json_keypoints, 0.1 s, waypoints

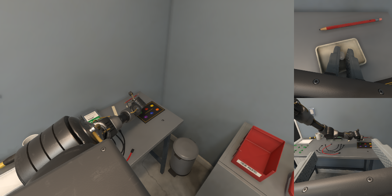R 481 -114 413, -20 98 -7, 97 21 15, 110. L 521 764 19, 23 74 -63, 96 -29 1, 14. Camera 104 67 709, 50 61 -61, 78 -63 0
{"right": {"points": [505.5, -231.7, 420.9, 418.6, -128.0, 402.8, 544.2, -100.8, 422.4]}, "left": {"points": [494.0, 675.6, 95.3, 537.2, 759.7, 19.4, 505.0, 769.3, 19.2]}}

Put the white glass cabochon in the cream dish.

{"right": {"points": [505.6, -231.7, 421.2, 418.7, -128.0, 403.0, 544.3, -100.9, 422.6]}, "left": {"points": [492.8, 675.1, 103.1, 539.2, 758.1, 27.2, 500.4, 769.7, 26.9]}}
